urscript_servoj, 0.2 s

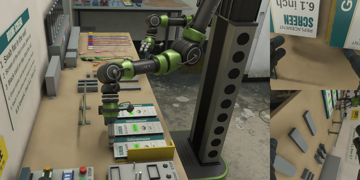R joints -4 -33 126 19 -82 -62, 317 -59 911, 36 80 -47, 19 43 88, 126, tips 0 -75 146, 12 75 146, -12 74 147. L joints 22 17 75 -31 -80 -110, 538 447 831, 0 -12 -99, 1 99 -12, 100, tips 0 59 146, 12 -58 147, -12 -58 146. Torso joints 692. Base. Camera 589 1213 1463, -15 -85 -50, -99 15 5
servoj([-0.0706, -0.5827, 2.2016, 0.3392, -1.4361, -1.0901]) # right
rq_move(0) # right
set_thumb([0.000, -0.075, 0.146]) # right
set_index([0.012, 0.075, 0.146]) # right
set_middle([-0.012, 0.074, 0.147]) # right
servoj([0.3811, 0.3003, 1.3065, -0.5371, -1.3882, -1.9203]) # left
rq_move(53) # left
set_thumb([0.000, 0.059, 0.146]) # left
set_index([0.012, -0.058, 0.147]) # left
set_middle([-0.012, -0.058, 0.146]) # left
set_torso([0.692])
set_base([0.000, 0.000, 0.0000])

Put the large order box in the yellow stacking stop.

servoj([-0.0714, -0.5833, 2.2021, 0.3391, -1.4361, -1.0892]) # right
set_index([0.012, 0.074, 0.147]) # right
set_middle([-0.012, 0.074, 0.146]) # right
servoj([0.3840, 0.2934, 1.3165, -0.5363, -1.3928, -1.9234]) # left
rq_move(52) # left
set_middle([-0.012, -0.058, 0.147]) # left
set_base([0.000, 0.000, -0.0002])
